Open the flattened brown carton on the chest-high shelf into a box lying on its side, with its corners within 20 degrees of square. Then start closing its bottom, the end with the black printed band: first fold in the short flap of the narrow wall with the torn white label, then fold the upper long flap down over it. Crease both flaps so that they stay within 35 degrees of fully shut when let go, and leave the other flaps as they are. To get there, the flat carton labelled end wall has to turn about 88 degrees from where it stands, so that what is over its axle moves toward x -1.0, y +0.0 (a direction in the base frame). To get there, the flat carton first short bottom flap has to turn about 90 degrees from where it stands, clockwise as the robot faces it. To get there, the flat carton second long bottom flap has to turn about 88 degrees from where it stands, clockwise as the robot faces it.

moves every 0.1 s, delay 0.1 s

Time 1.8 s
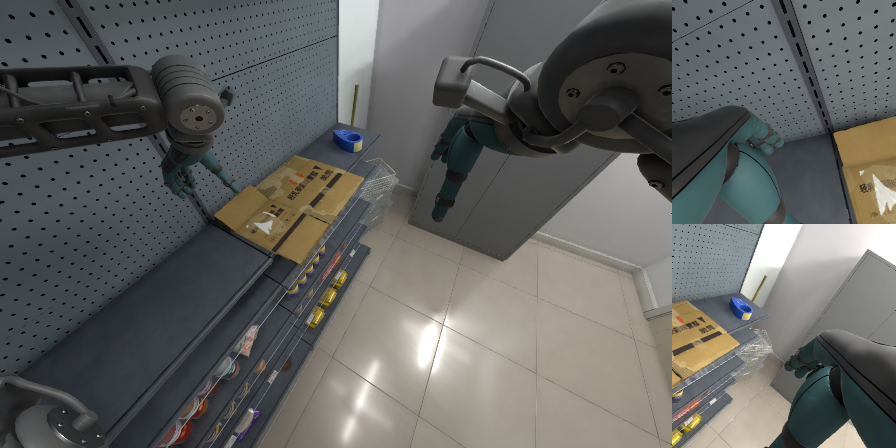C549 R535551313493599513527489596096t515488623i521606624m504606625r487607622e592545225 L430583346513599508597489481096t515512623i521394624m504394625r487393622e378527280 E531549

hold
Lt507496501i500497499m500499500
Lt537474501i501491496m500491499r500496499
Lt558443487i503475486m500478495r499487495
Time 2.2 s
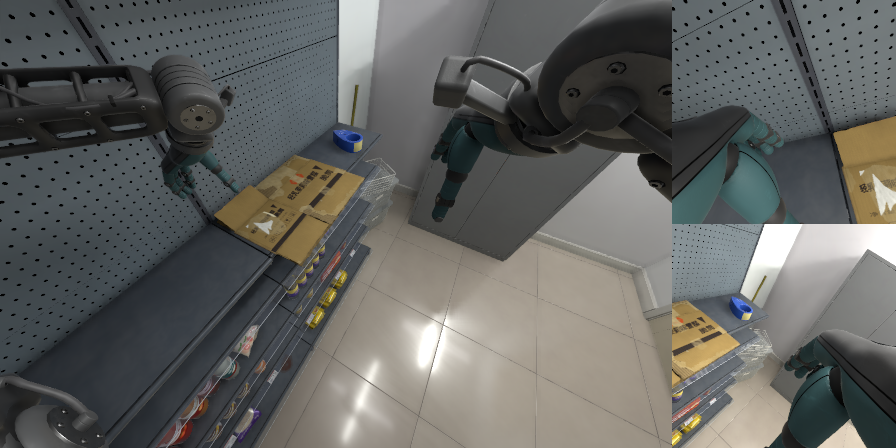C549 R535551313493599513527489596096t515488623i521606624m504606625r487607622e592545225 L430583346513599508597489481096t519510624i521393624m504393625r487393622e378527280 E531549

Lt551418467i505469479m500461482r497472485
Lt512411453i505470475m500464479r496469480
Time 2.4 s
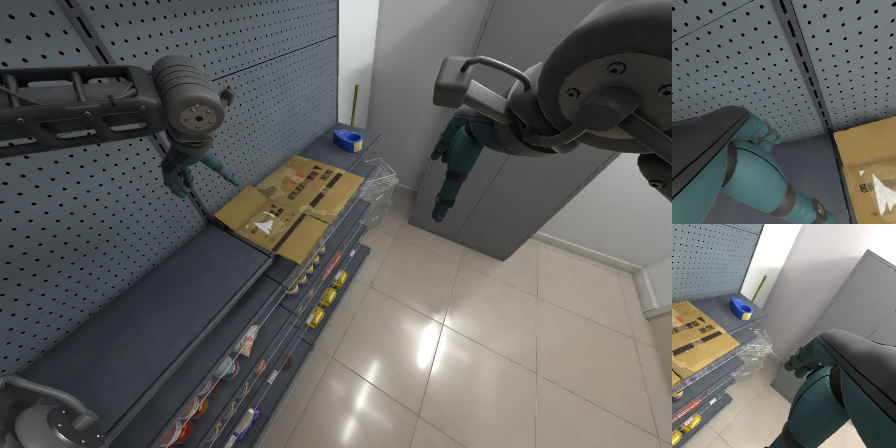C549 R535551313493599513527489596096t515488623i521606624m504606625r487607622e592545225 L430583346513599508597489481083t563477620i523379617m504378623r487385619e378527280 E531549

Lt487437463i503485485m500480487r496478484
Lt479467480i501494493m501491491r498489489
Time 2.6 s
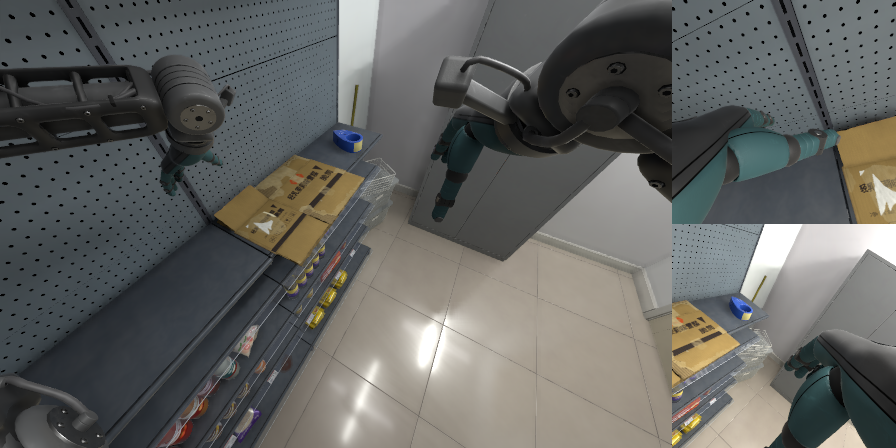C549 R535551313493599513527489596096t515488623i521606624m504606625r487607622e592545225 L430583346513599508597489481046t577418587i526361602m504352607r484362605e378527280 E531549

Lt488489494i500497496m501496496r499495495
Lt492495498
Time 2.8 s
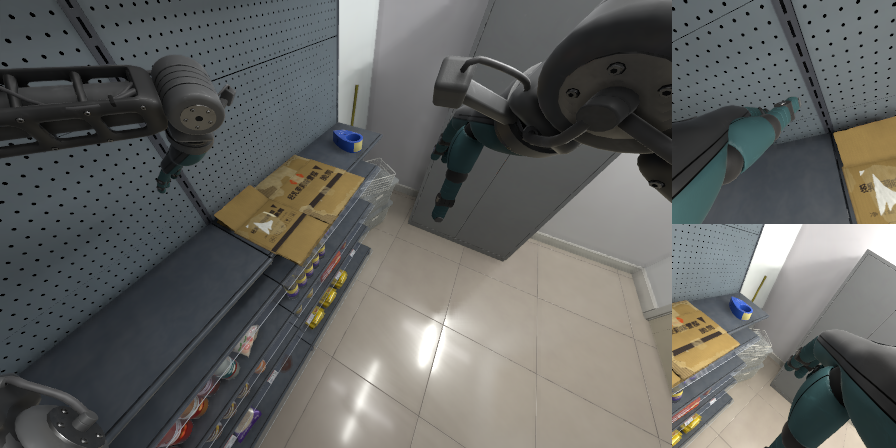C549 R535551313493599513527489596096t515488623i521606624m504606625r487607622e592545225 L430583346513599508597489481030t561400577i526360601m504349604r483357600e378527280 E531549

Rt507504501i500503499m500501500
Rt537527501i501509496m500509499r500504499 Lr500500499
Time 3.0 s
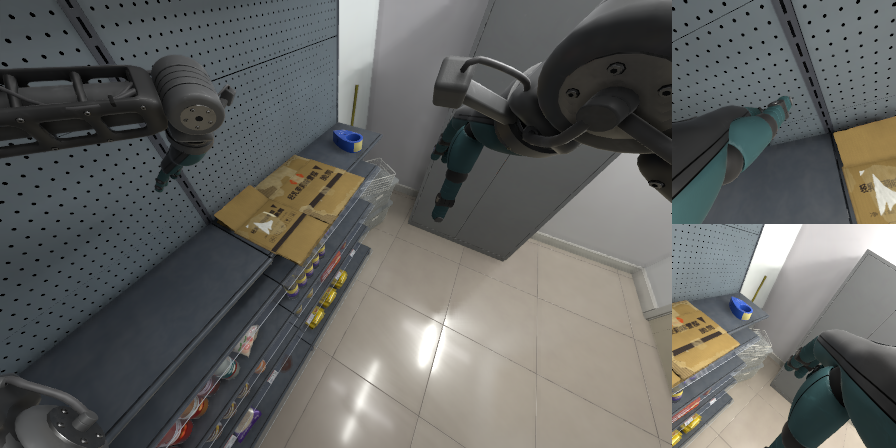C549 R535551313493599513527489596096t515488623i521606624m504606625r487607622e592545225 L430583346513599508597489481029t558398575i526360601m505346602r483355597e378527280 E531549

Rt558557487i503525486m500522495r499513495 Lt499499499r500499498
Rt551582467i505531479m500539482r497528485
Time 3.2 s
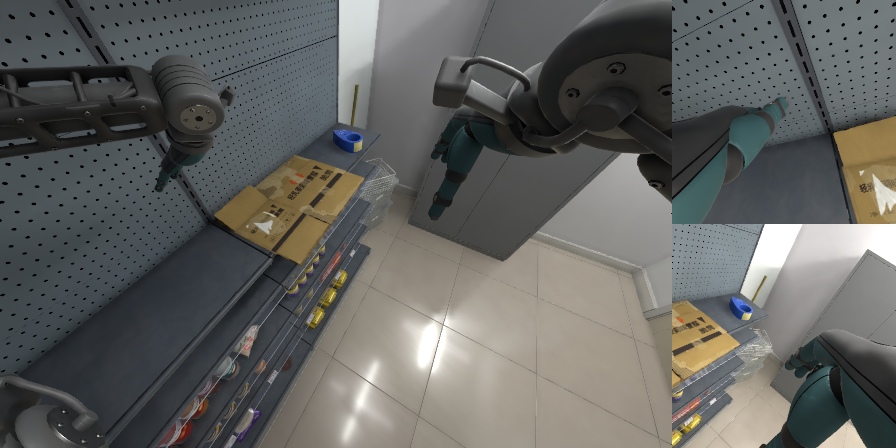C549 R535551313493599513527489596095t537501625i522610622m504612625r487609621e592545225 L430583346513599508597489481029t556397575i526360601m505346602r483356598e378527280 E531549

Rt512589453i505530475m500536479r495531480 Lr500499498
Rt487563463i503515485
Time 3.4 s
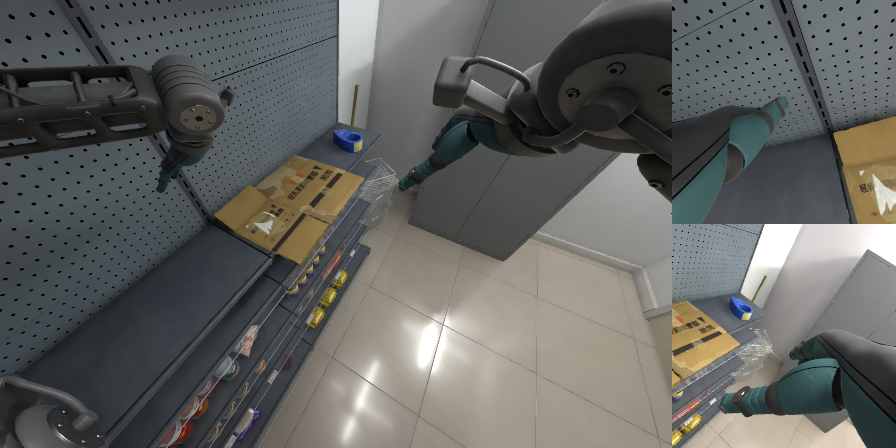C549 R535551313493599513527489596066t579553605i525633608m504637615r486627613e592545225 L430583346513599508597489481028t556396574i526360601m505346602r483356599e378527280 E531549

Rt479533481i501506493m501510491r498512489
Rt486511495i500503496
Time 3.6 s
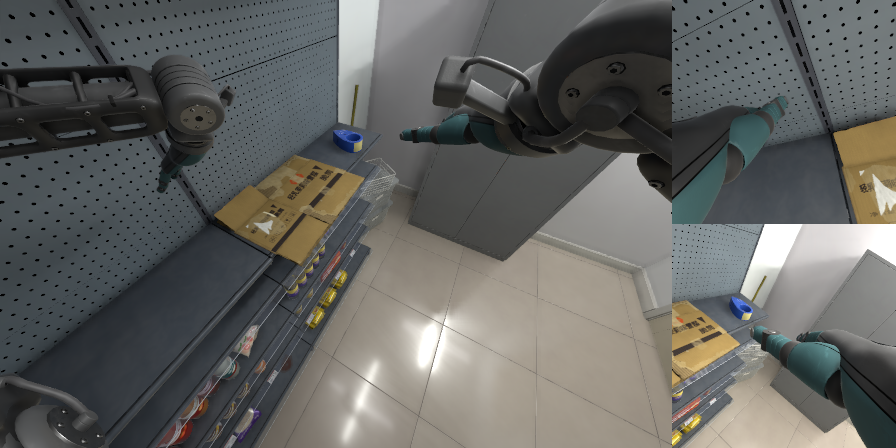C549 R535551313493599513527489596034t567596578i526640601m504651604r483641601e592545225 L430583346513599508597489481028t556396574i526360601m505346602r483358601e378527280 E531549

Rt492505498
R500501500r500501499 L500501500
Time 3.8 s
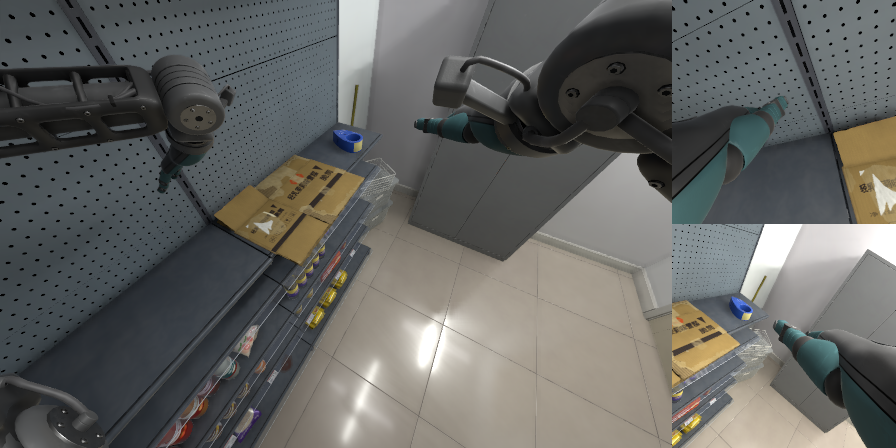C549 R535551313493599513527489596030t559602576i526640601m505654602r483644598e592545225 L430583346513599508597489481028t556396574i526360601m505346602r483358601e378527280 E531549

Re502498500 Le499497501
Rt499501499e503495499 Le499493502
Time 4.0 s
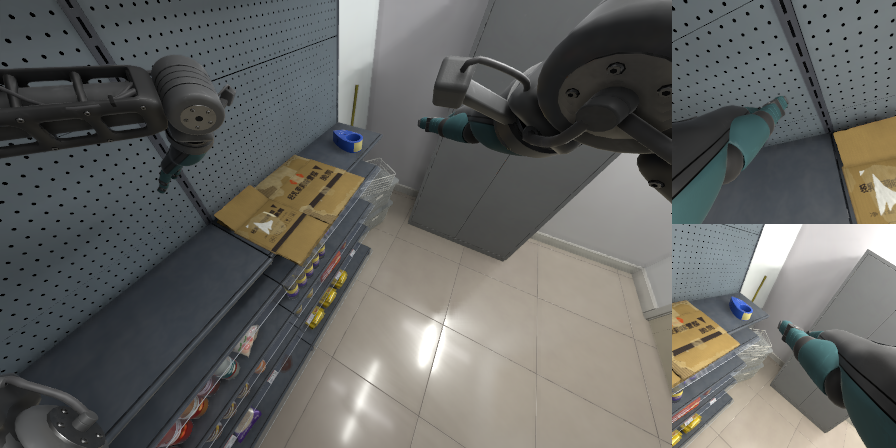C549 R535552313493599513527489596028t557603575i526640601m505654602r483645598e592545225 L430583346513599508597489481028t556396574i526360601m505346602r483358601e378527281 E531549

Rt501500499e505492499 Le499489503
Re505491499 Le499488504
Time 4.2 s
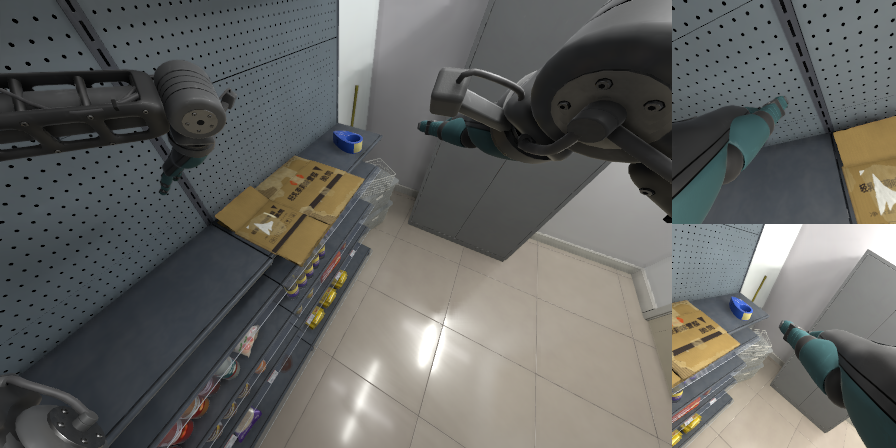C549 R535554313493599513527489596028t556604575i526640601m505654602r483645598e593546225 L430585346513599508597489481028t556396574i526360601m505346602r483358601e378527281 E531549

Rt499500500e505490499 Le499487504
Re504491499 Le499488504
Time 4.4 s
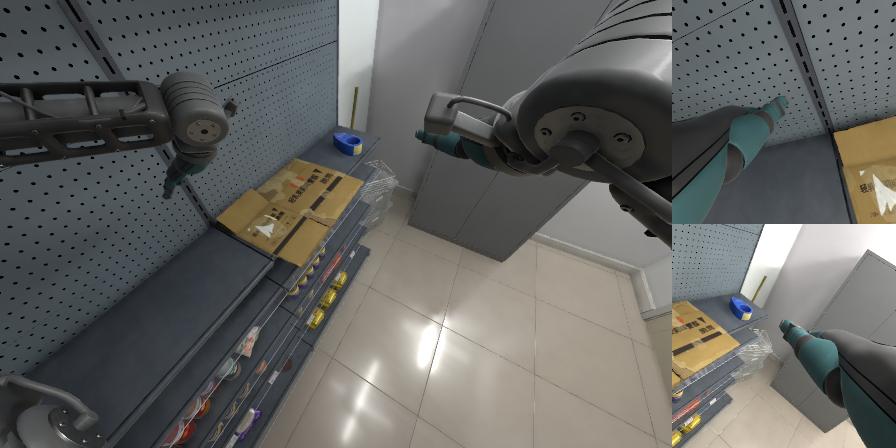C549 R535558313493599513527489596028t557604574i526640601m505654602r483645598e594548225 L430589346513599508597489481028t556396574i526360601m505346602r483358601e378528282 E531549

R500500500e503493499 L500500500e499490503
Re502495500 Le499493502
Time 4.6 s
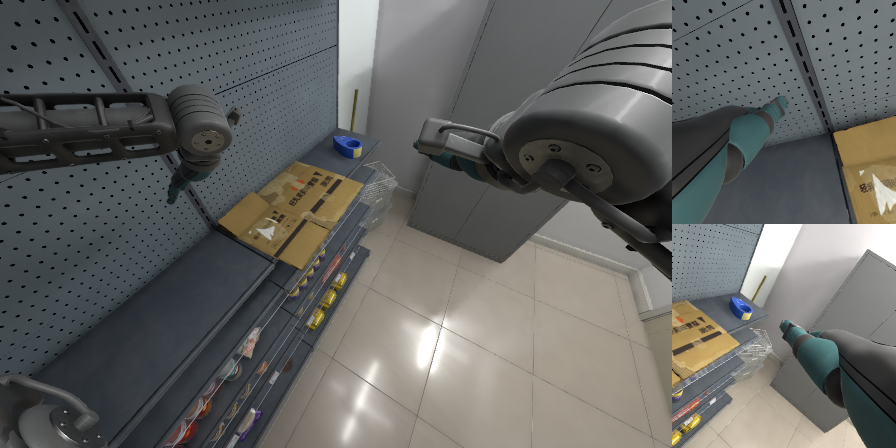C549 R535562313493599513527489596028t555604574i526640601m505654602r483645598e595550224 L430593346513599508597489481028t556396574i526360601m505346602r483358601e378529283 E531549

hold
hold
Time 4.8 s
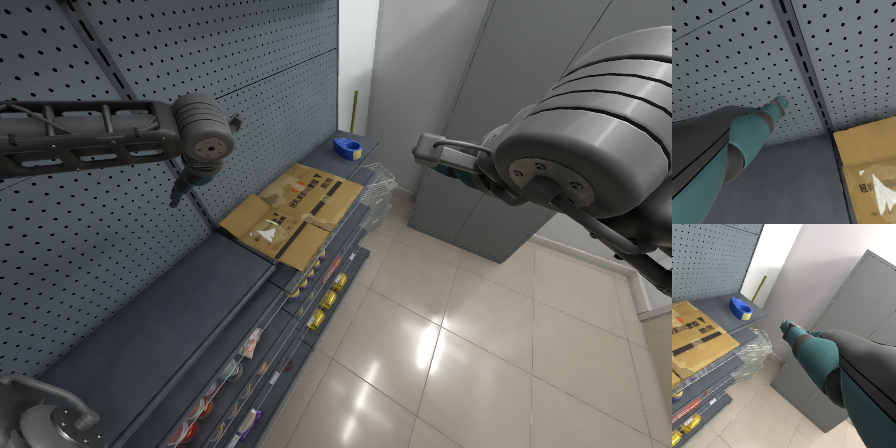C549 R535563313493599513527489596028t555604574i526640601m505654602r483645598e595551224 L430595346513599508597489481028t556396574i526360601m505346602r483358601e378530283 E531549

hold
hold
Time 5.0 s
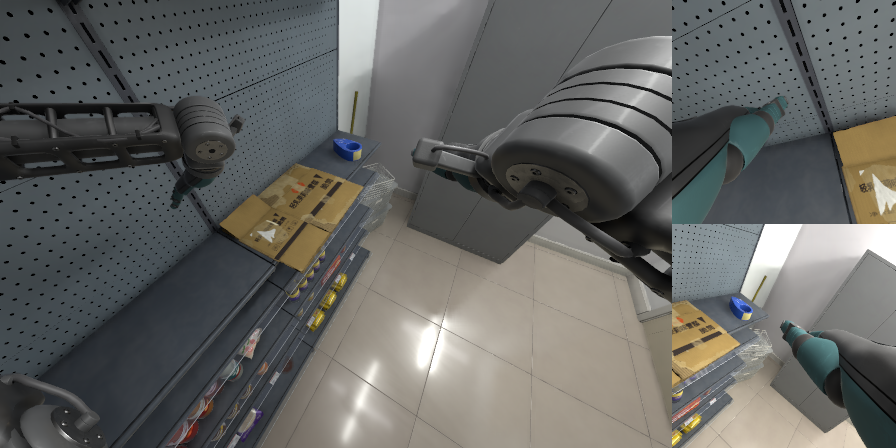C549 R535563313493599513527489596028t555604574i526640601m505654602r483645598e595551224 L430595346513599508597489481028t556396574i526360601m505346602r483358601e378530283 E531549

R499504498501502509500 L501505501502503499500
R498508496503504518500 L503512502504507499500
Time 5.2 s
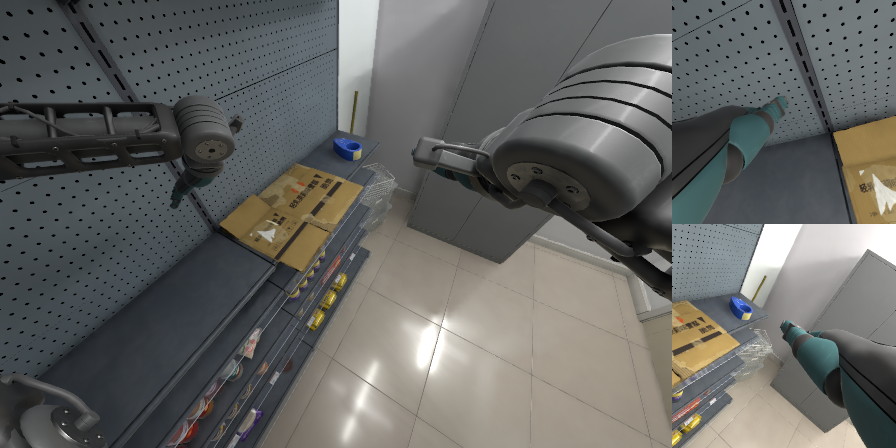C549 R535564313489598514528490595028t555604574i526640601m505654602r483645598e596552224 L431595347514599509597489479028t556396574i526360601m505346602r483358601e377531283 E531549

R498511493503505524500 L505517502505510498500
R498510492503506526500 L506517502506510498500
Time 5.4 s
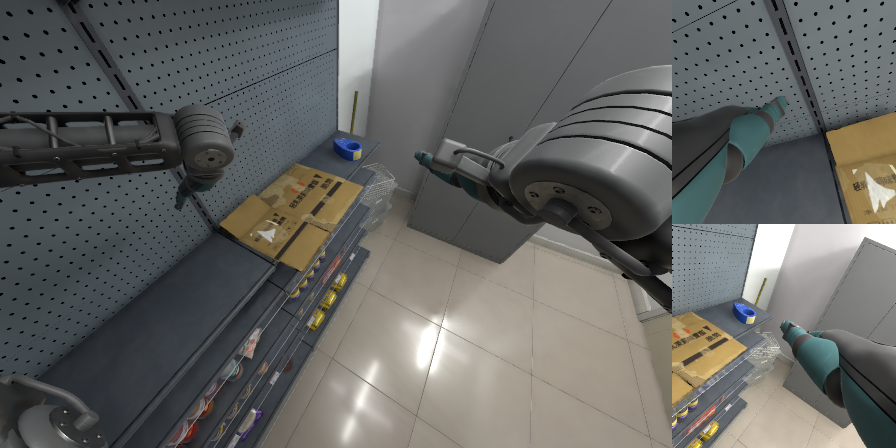C549 R534566312473595517533493594028t555604574i526640601m505654602r483645598e600558221 L432599347515598512595488472028t556396574i526360601m505346602r483358601e375533283 E531549

R499510490502507528500 L508518502506511498500
R500509489502507529500 L510519502506512497500
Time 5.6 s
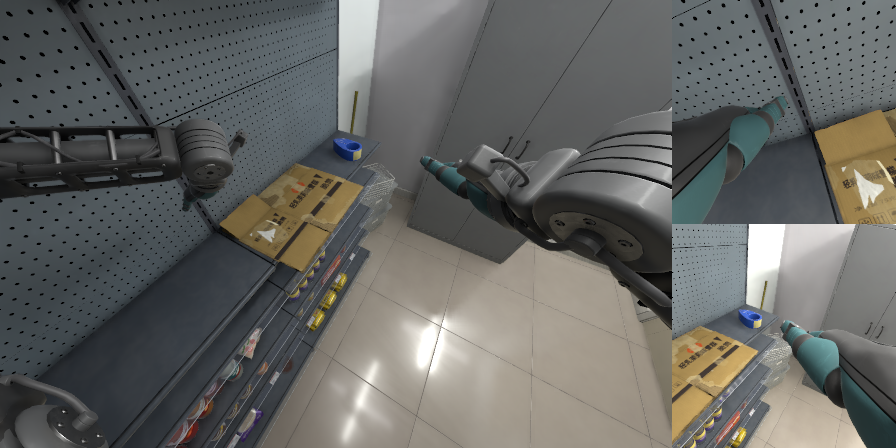C549 R533568310456587520539498592028t555604574i526640601m505654602r483645598e604564217 L433602348518597514593488464028t556396574i526360601m505346602r483358601e373536283 E531549

R501509488501508530500 L512520501507513497500
R502508487500508532500 L514520501508514497500
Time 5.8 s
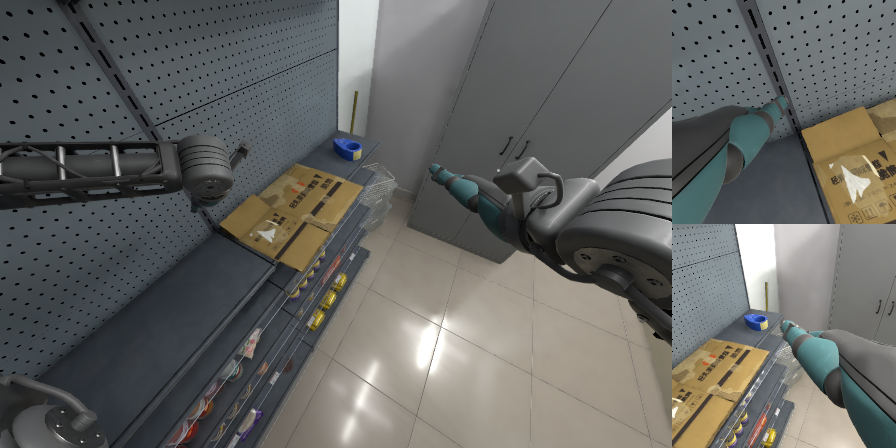C549 R532569307435572525544508589028t555604574i526640601m505654602r483645598e607571212 L437607348523596518587488453028t556396574i526360601m505346602r483358601e371539283 E531549

R504508486499508533500 L516521501508514497500
R505508485499508534500 L517522501507514496500
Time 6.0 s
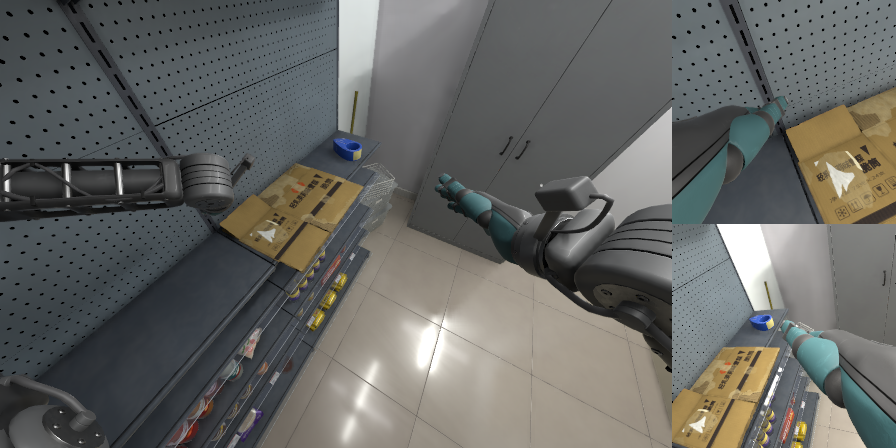C549 R532570305425559528546517587028t555604574i526640601m505654602r483645598e610578206 L439611348526595520583489445028t556396574i526360601m505346602r483358601e370542283 E531549

R507508484498508535500 L518522501508515496500
R509508484497508536500 L518523502508515497500e496512503
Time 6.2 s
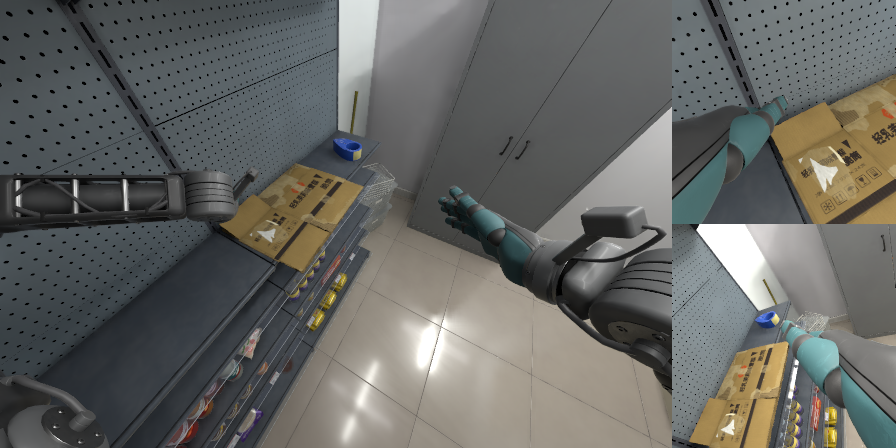C549 R533571302414539532545529584028t555604574i526640601m505654602r483645598e612585199 L443615349531593522576490436028t556396574i526360601m505346602r483358601e368546283 E531549

R512508485496508537500 L518525502508515497500i501497496e498511504
R515509485495508538500 L517526501508515498500
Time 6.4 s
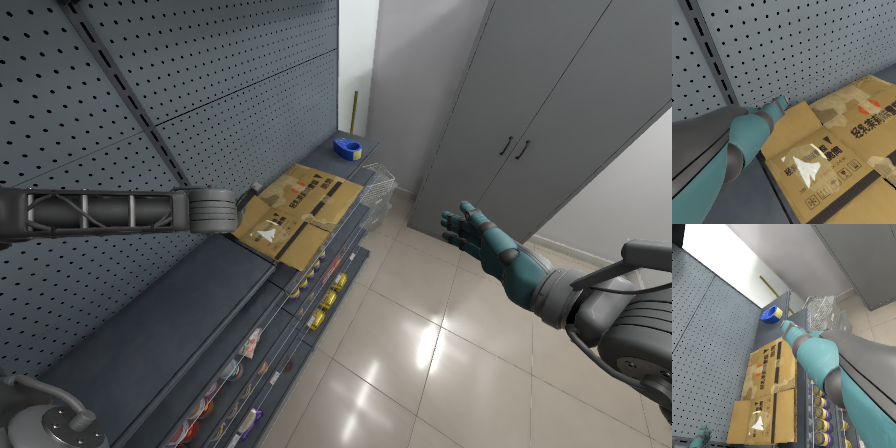C549 R535571299409516537540543581028t555604574i526640601m505654602r483645598e613592190 L447620349535591524569492428028t556396574i526360601m505346602r483358601e368548284 E531549

R518512485494509538500 L516528500509516498500
R521513486494509539500 L515529499509516498500
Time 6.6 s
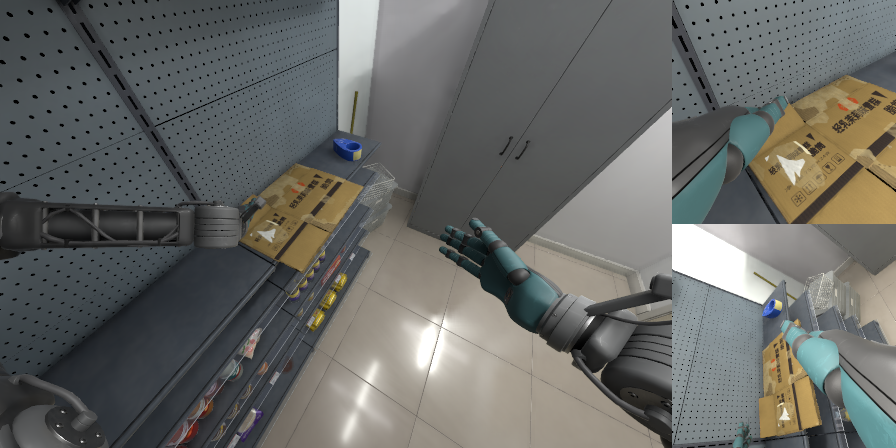C549 R539573296410493543532556576028t555604574i526640601m505654602r483645598e613597181 L451626349539589525560496420028t556396574i527360601m505346602r483358601e368552285 E531549

R523515486494509540500 L514530497509516499500
R526517486493509540500 L514529495509516500500
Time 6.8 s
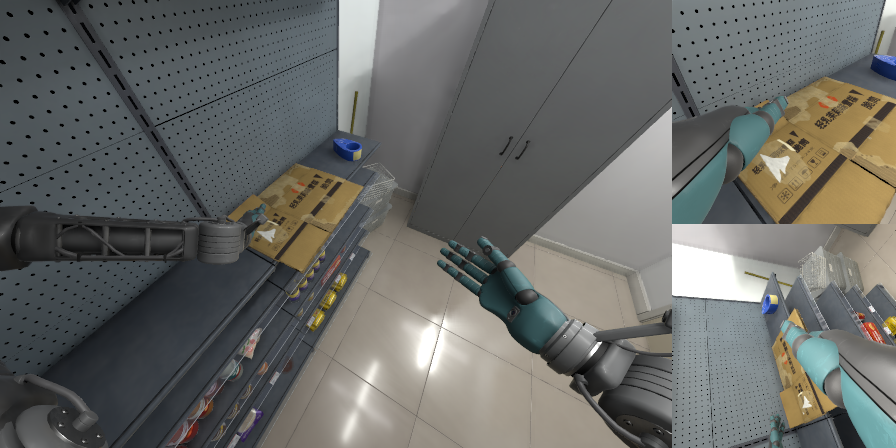C549 R545575292422465551515569571028t555604574i526641601m505654602r483645598e613600172 L455634348544586525547502412028t556396574i527360601m505346602r483358601e367556286 E531549

R529520486493510540500e495504458 L514530492510516500500
R530523486493510540500e495499461 L513529489510515500500
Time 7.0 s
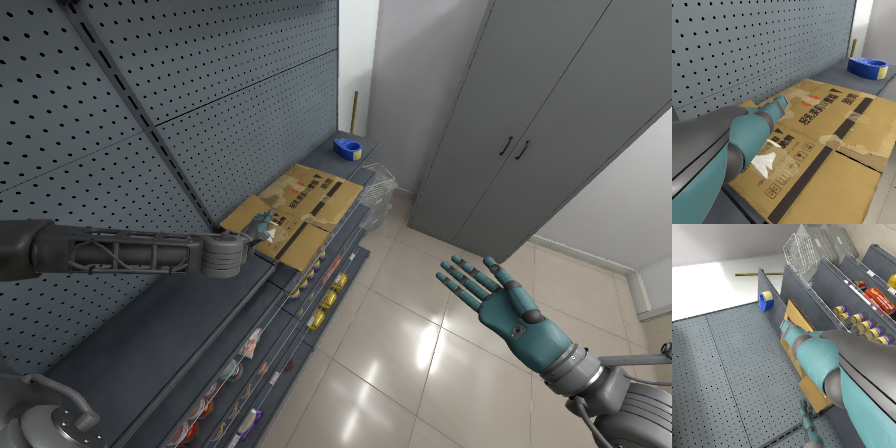C549 R550578290434451557503574567028t555604574i526641601m505654602r483645598e612602163 L457638347546585526539507408028t556396574i527360601m505346602r483358601e366562286 E531549

R529527486493510539500e494499466 L513527486510514501500
R528528486492510538500e494497471 L513524484510513501500
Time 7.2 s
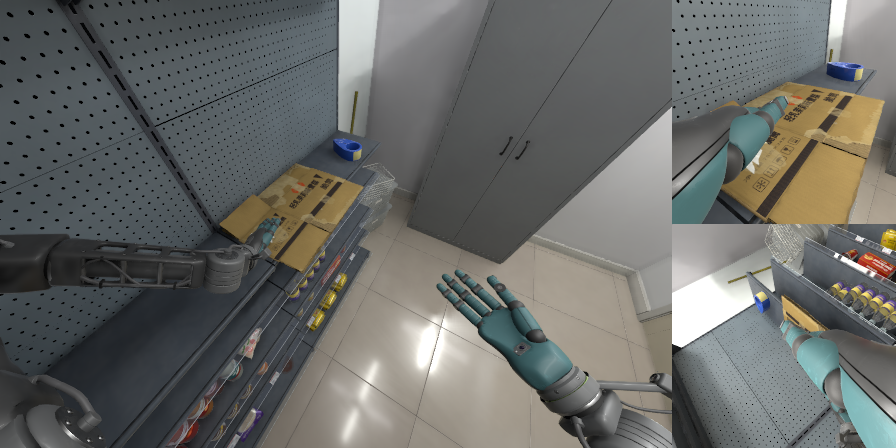C549 R557583288454438564486576564028t555604574i526641601m505654602r483645598e610601156 L460644344548583527529514405028t556396574i527360601m505346602r483358601e365568286 E531549

R525529486493509535500e492502475 L513521483511511501500
R523531485494508533500e492503478 L513518482511510500500
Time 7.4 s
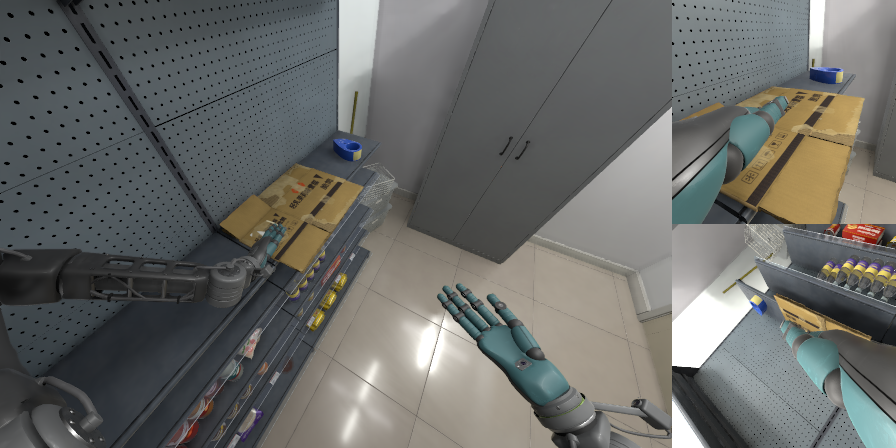C549 R564589285476433570471574561028t555604574i526641601m505654602r483645598e609601150 L462649341550582529521521405028t556396574i527360601m505346602r483358601e364576285 E531549

R520534484494507533500e493502480 L513516480510509500500
R519538481493508536500 L515516476511509501500
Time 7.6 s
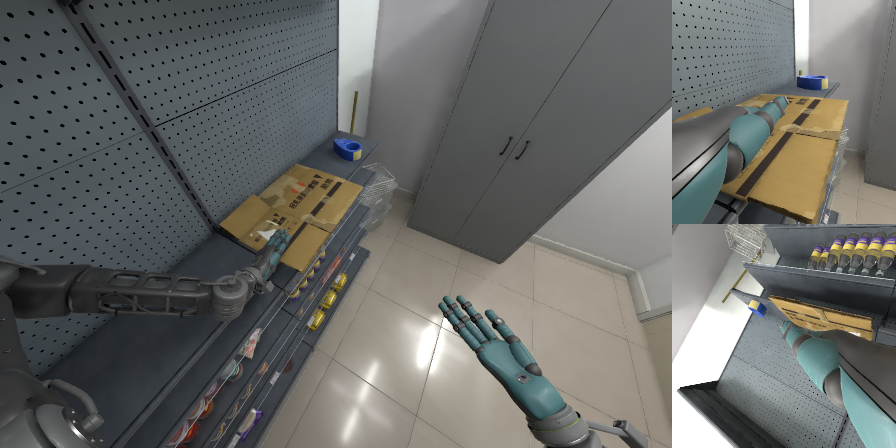C549 R570597281501433574454565560028t555604574i526641601m505654602r483645598e607601146 L466652335552579532513530405028t556396574i527360601m505346602r483358601e363582283 E531549

R518545478493509539500 L517515471512509501500
R514550475493509540500 L518515466512509501500
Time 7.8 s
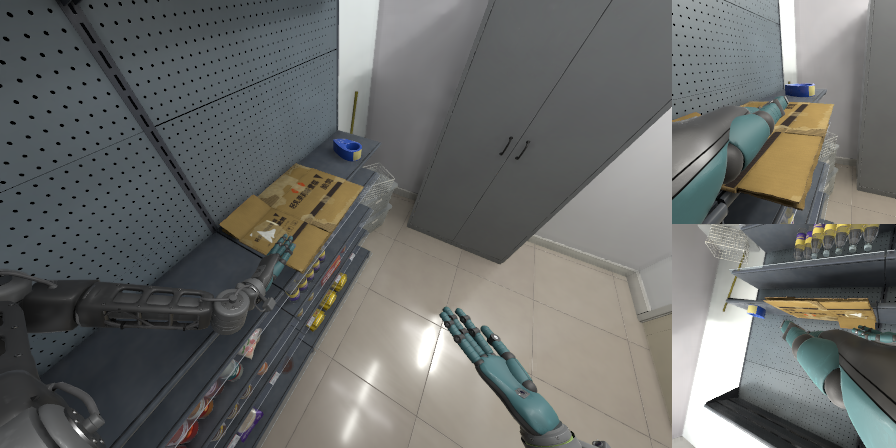C549 R573605277519438576444557560028t555604574i526641601m505654602r483645598e606601142 L469655331553577535508536407028t556396574i527360601m505346602r483358601e363591280 E531549

R509551473493509540500 L518514464512508501500
R503552471494509540500 L519514462511507502500
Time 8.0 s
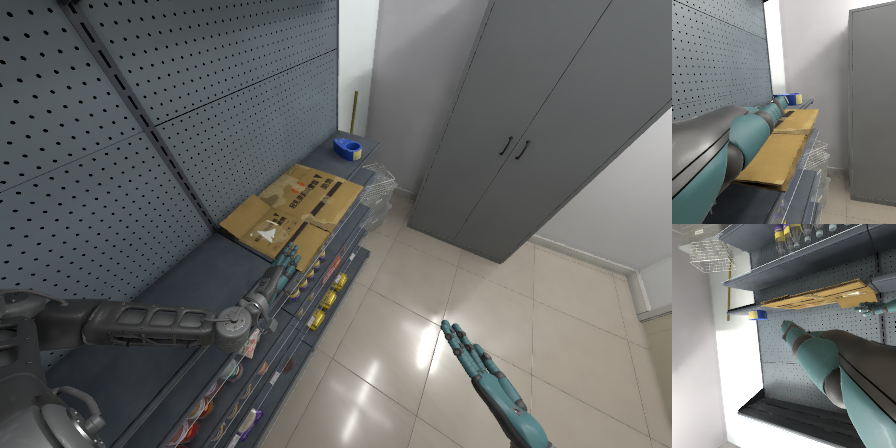C549 R576616272540450577433542562028t555604574i526641601m505654602r483645598e604602139 L472658323555574538502544410028t556396574i527360601m505346602r483358601e363599275 E531549

R498553470495508540500 L519515460510507503500
R493552470496508539500 L517516458508507503500
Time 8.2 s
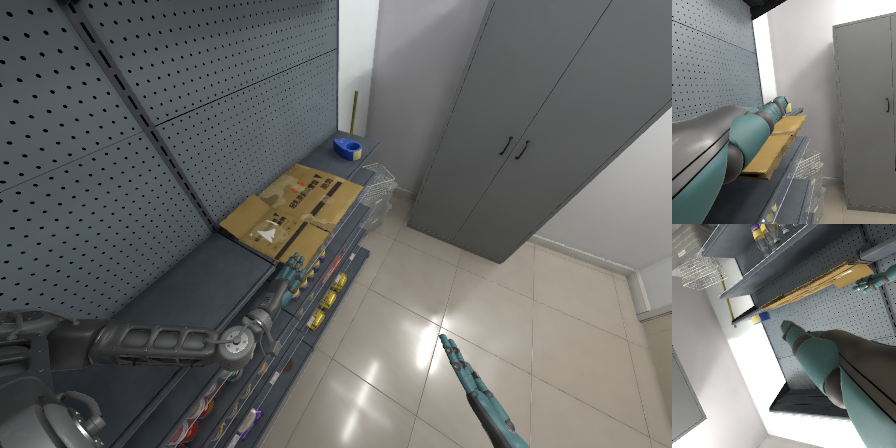C549 R576631264560472575427519565028t555604574i526641601m505654602r483645598e602604136 L477661313555572541496552415028t556396574i527360601m505346602r483358601e364607270 E531549

R489551470496508538500 L516517456507507504500
R484550470497508537500 L515519455506508505500
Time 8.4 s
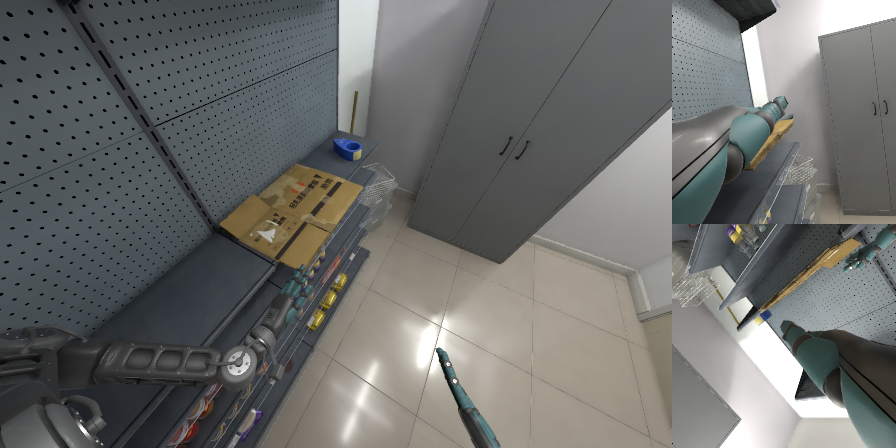C549 R575639259567486573427505568028t555604574i526641601m505654602r483645598e599606134 L480664306555572542491555417028t556396574i527360601m505346602r483358601e365614265 E531549

R480548470498508537500 L515521454505508506500
R477546470499507536500 L513522454504508507500
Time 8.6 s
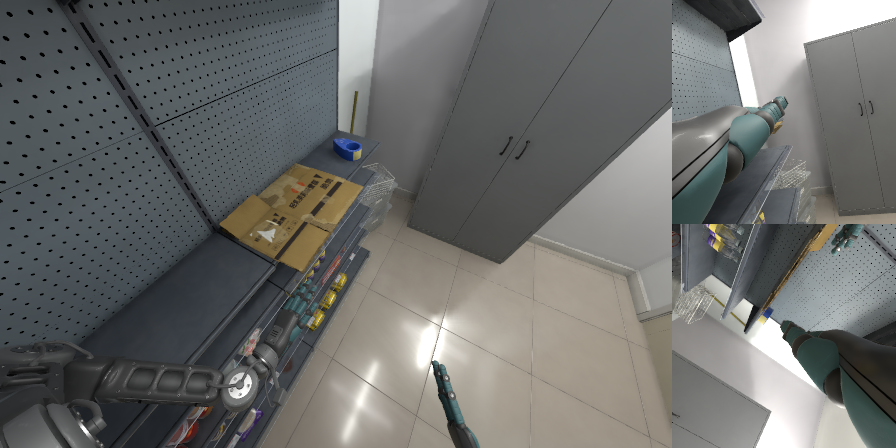C549 R571650253572506569432487573028t555604574i526641600m505654602r483645598e596609131 L483668296555573542484558420028t556396574i527360601m505346602r483358601e367619260 E531549

R475543471499507535500 L512522454503508507500
R473541473500507534500 L511523456503509507500
